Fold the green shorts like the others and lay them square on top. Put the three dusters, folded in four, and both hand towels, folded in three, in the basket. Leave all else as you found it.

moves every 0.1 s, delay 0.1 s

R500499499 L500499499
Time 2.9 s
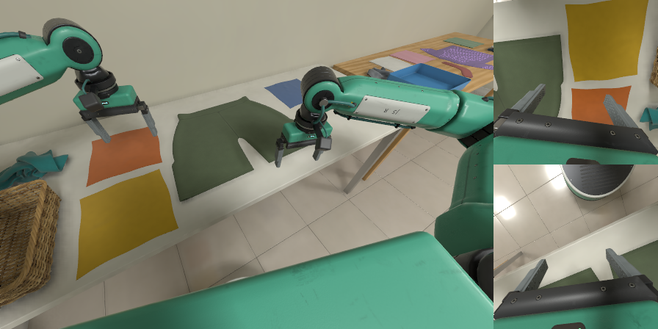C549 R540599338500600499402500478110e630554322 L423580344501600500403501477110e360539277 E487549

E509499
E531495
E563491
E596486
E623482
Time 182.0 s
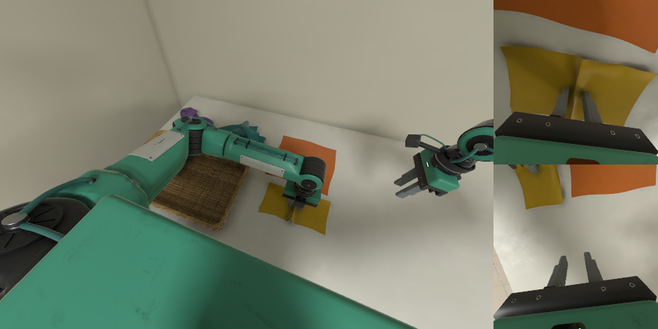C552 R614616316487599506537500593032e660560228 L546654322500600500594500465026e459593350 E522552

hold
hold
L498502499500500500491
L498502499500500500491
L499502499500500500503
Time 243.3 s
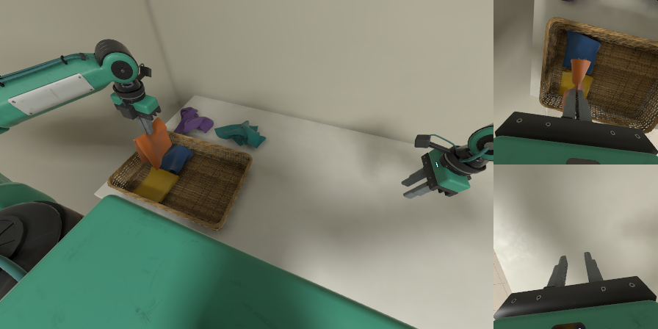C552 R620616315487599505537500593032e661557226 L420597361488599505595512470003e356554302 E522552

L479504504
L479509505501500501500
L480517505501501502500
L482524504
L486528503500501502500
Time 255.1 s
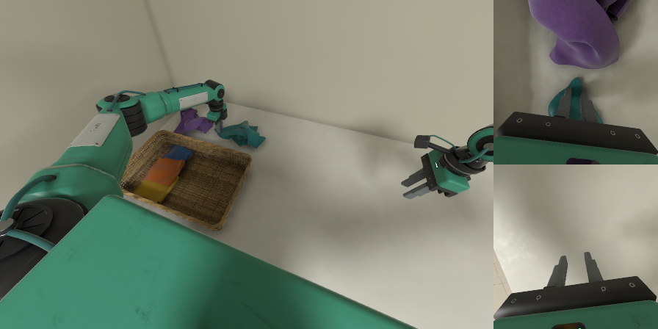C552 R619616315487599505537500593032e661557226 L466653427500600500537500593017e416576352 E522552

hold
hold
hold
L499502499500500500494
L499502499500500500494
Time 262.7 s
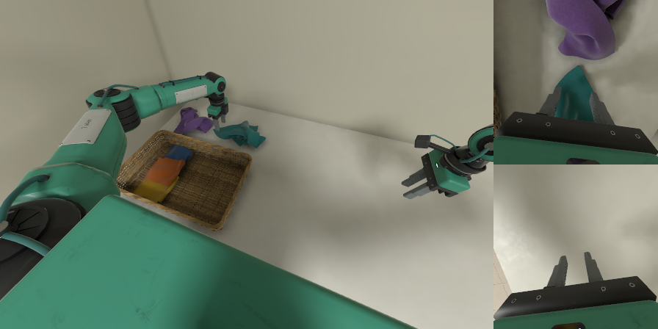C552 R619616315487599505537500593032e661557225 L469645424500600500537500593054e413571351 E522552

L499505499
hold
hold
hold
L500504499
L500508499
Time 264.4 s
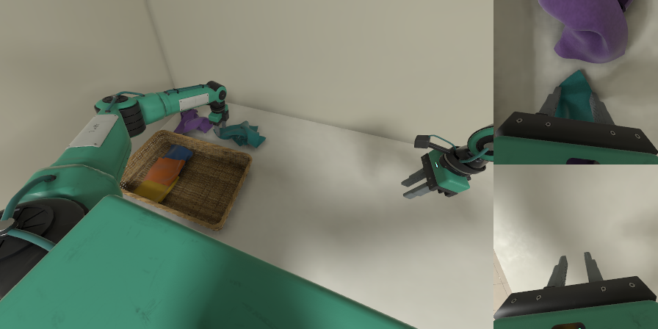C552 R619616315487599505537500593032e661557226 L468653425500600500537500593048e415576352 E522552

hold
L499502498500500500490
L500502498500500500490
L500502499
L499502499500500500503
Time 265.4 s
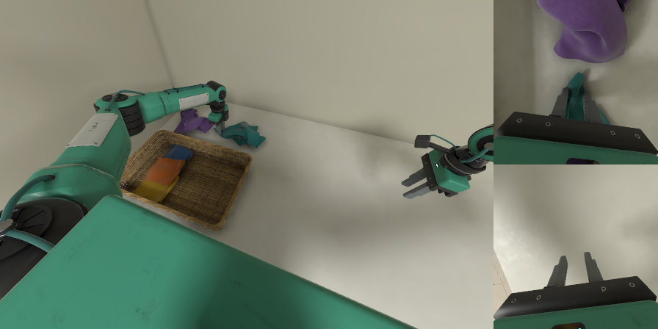C552 R619616315487599505537500593032e661557226 L468653425500600500537500593027e415575352 E522552

L500502499500499500490
L500502499500499500490
L499502498500500500503
hold
hold
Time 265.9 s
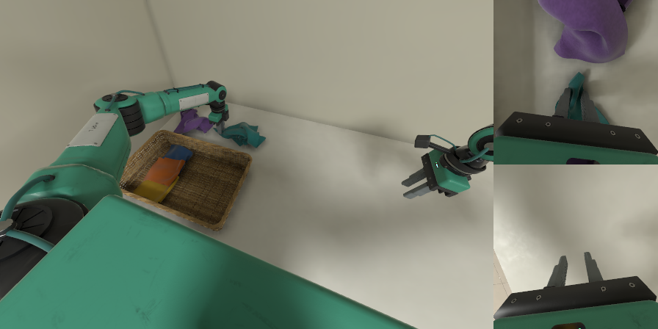C552 R619616315487599505537500593032e661557226 L468653425500600500537500593021e415575352 E522552

L499502499500500500490
L499502499500500500490
hold
hold
L500502499500500500494
L500502499500500500494
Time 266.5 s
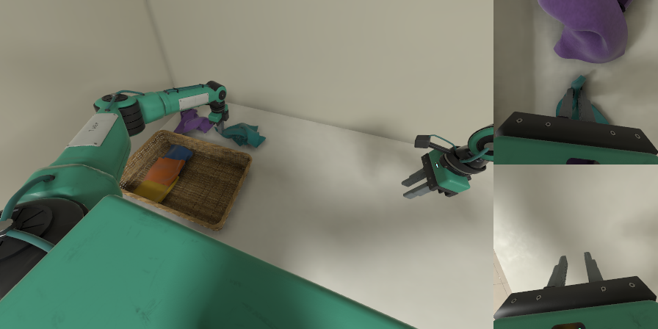C552 R619616315487599505537500593032e661557226 L468653425500600500537500593011e415575352 E522552

hold
hold
hold
L499502498500500500490
hold
hold
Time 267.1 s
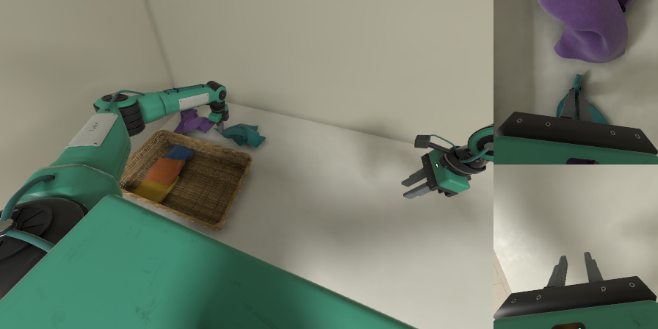C552 R619616315487599505537500593032e661557226 L468653425500600501537500593005e415575352 E522552

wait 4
L501493498
L503483498
L505472498
L506465497
L507463496
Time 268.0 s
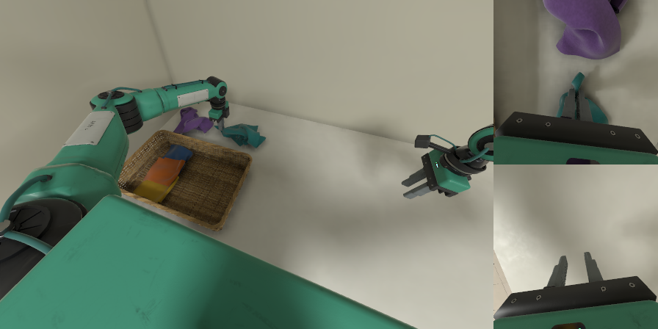C552 R619616315487599505537500593032e661557225 L470647424500600501537500593004e414572351 E522552

L508464496e502483503
L509465496
L510465496
L510465495500500499500
L511464494500500498500
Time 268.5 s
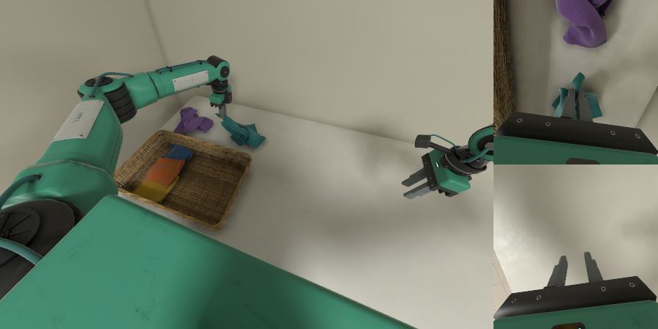C552 R619616315487599505537500593032e661557225 L475627422500600501537500593004e413564352 E522552

L511464494500500497500
L512465494501500496500
L512466493501500495500e499486500
L513465493501500494500
L514465493501500494500
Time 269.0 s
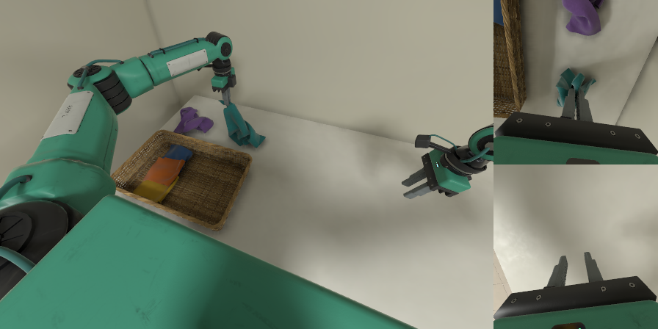C552 R619616315487599505537500593032e661557225 L481608419506600502537496593004e412557352 E522552

L515466492501500494500
L516467492501500493500
L516467492501500493500
L516468491501501493500
L517469491500501493500
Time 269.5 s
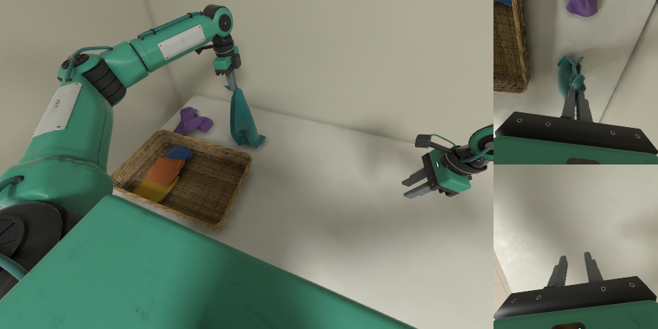C552 R619615315487599505537500593032e661557225 L490589416518598504536490593004e412552352 E522552

L517470491500500494500e507489502
L517471491500500494500
L518472490499500494500
L519473489499500494500
L521473488499500493500
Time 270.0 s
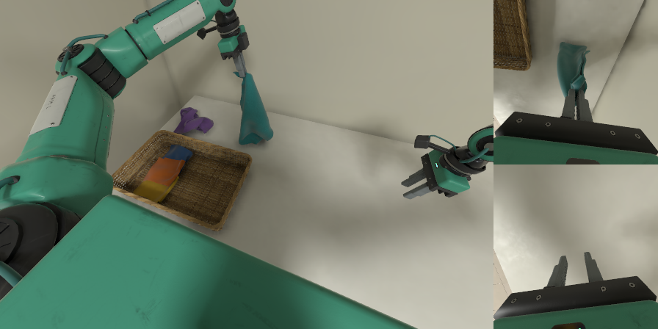C552 R619616315487599505537500593032e661557225 L500574411529596503535487593004e415547353 E522552

L521473487499500493500
L522473486498501493500
L524473485498501493500e512492502
L525475484498500493500
L525475483498500493500
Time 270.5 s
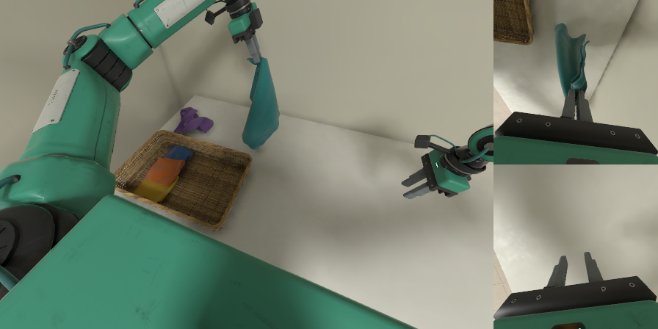C552 R619616315487599505537500593032e661557225 L512559405541591500534485593004e420543354 E522552

L525475482498501492500
L525476482498501492500
L525477481498500492500
L525477480498500492500e512494502
L525478479498501492500e510495501
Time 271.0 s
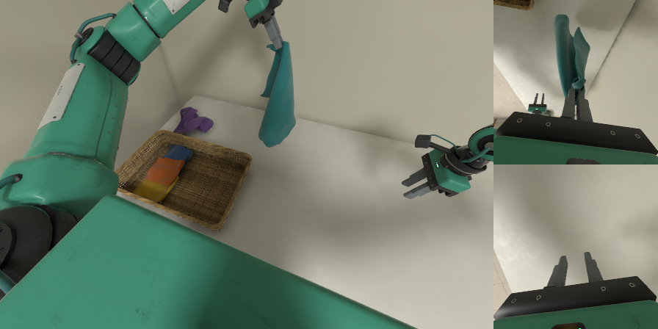C552 R619616315487599505537500593032e660557225 L526546395553585496532485593004e426541355 E522552

L524480480498501493500
L523482480498500493500
L522482480498500493500
L520483480498500493500
L519485479498501493500
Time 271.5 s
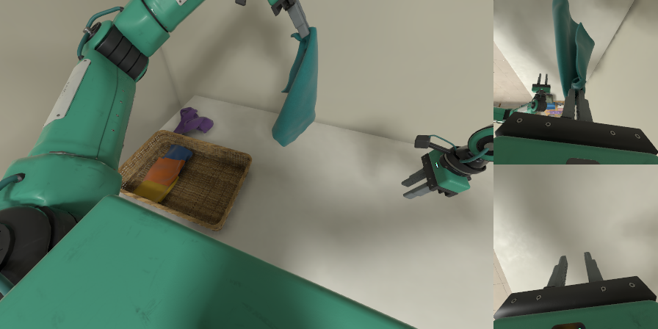C552 R619616315487599505537500593032e660557225 L540536385563577492531484594004e431539356 E522552

L517486478498501494500e509498501
L516486477498500495500e507497500
L514487474498500495500e505498500
L513488471497501495500
L511488469497501495500
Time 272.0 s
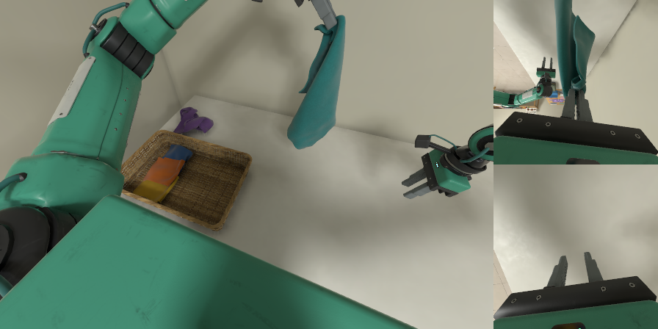C552 R619616315487599505537500593032e660557225 L550528373571570488530485594004e435537356 E522552

L509489467497501495500
L508489465497501496500
L507490463496502496500
L506491461496502496500e502499500
L505492461496501496500e502498500
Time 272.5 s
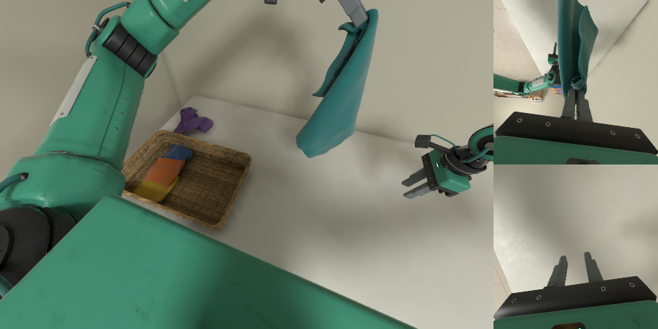C552 R619616315487599505537500593032e660557225 L556523354576563483531488594004e437537356 E522552

L504493463497501497500e503498500
L503494467497502497500e503499500
L501496474
L500497482498501499500
L499498490
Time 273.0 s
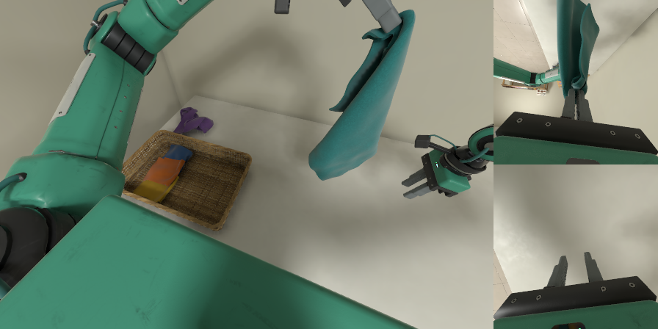C552 R619616315487599505537500593032e660557226 L559520336578558478533492594004e437535356 E522552

hold
hold
hold
hold
hold
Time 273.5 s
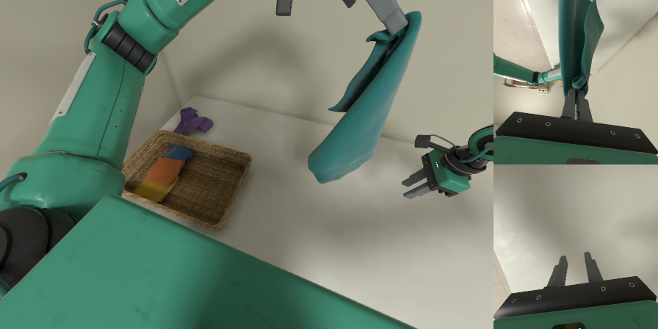C552 R619616315487599505537500593032e660557225 L559519334578557477533493594004e438535356 E522552

L497499499
hold
hold
hold
hold
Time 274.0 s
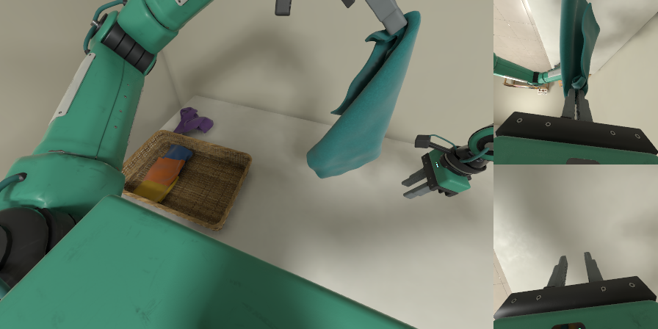C552 R619616315487599505537500593032e660557225 L559519334578557477533493594004e437535356 E522552

hold
E499500
E487493
E461477
E430459
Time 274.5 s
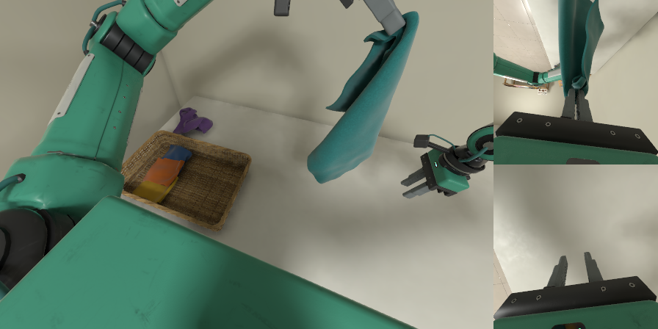C552 R618616316487599505536500593032e660557227 L558520334579557478532493594004e436535355 E521552

E410447
E411447
E434461
L499499498
hold
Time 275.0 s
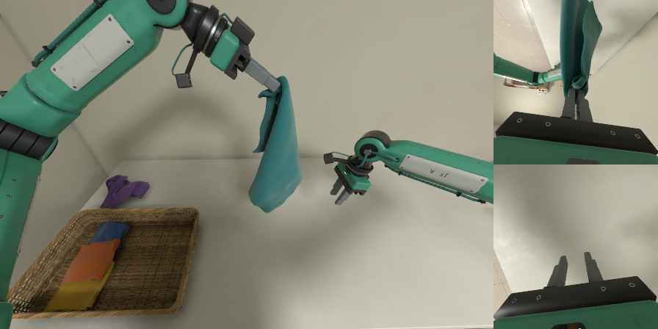C538 R575621353486599499496500600032e649562288 L512524345581557511492493599004e392540316 E498538

hold
hold
hold
hold
hold
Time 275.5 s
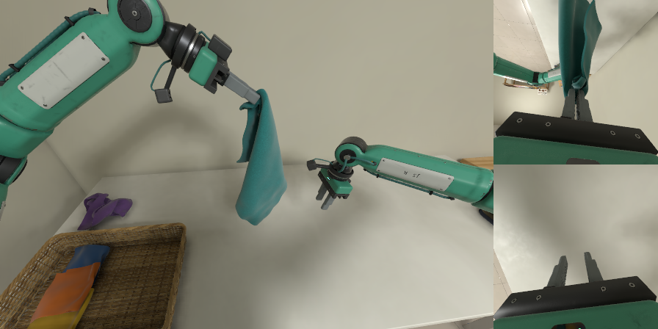C536 R568621356486599499490500600032e646562295 L506525345580557515487493599004e388541309 E495536

hold
hold
hold
hold
hold
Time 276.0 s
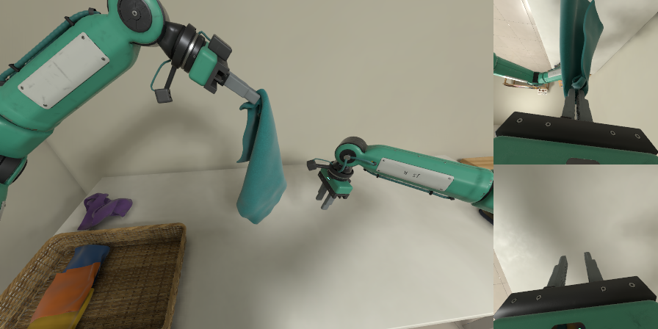C536 R568621356486599499490500600032e646562295 L506525345580557515487493599004e388541309 E495536

hold
hold
hold
hold
hold
